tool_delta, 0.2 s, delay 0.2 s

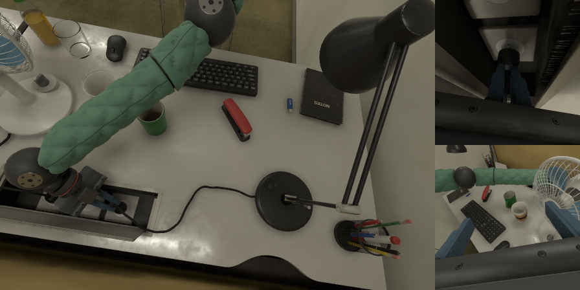R -480 187 584, 68 38 -63, -69 4 -72, 110. L -236 622 57, 52 81 -27, 47 -1 88, 10. Camera 1350, 9 92 37, 100 -10 0

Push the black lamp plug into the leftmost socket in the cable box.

R500501501500500500500 L508500511500501500490
